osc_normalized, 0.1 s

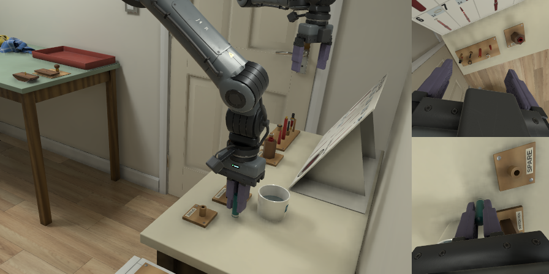R 440 -151 40, 1 0 -100, -89 -45 0, 15. L 205 246 273, 0 0 -100, 0 -100 0, 94. Base. Camera 992 -581 518, -78 47 -41, 50 87 6

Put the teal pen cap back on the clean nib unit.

[0.000, -0.003, 0.075, 0.001, -0.001, 0.136, 1.00, 0.000, 0.000, 0.000, 0.000, 0.000, 0.000, -1.00, 0.000, 0.000, 0.000]
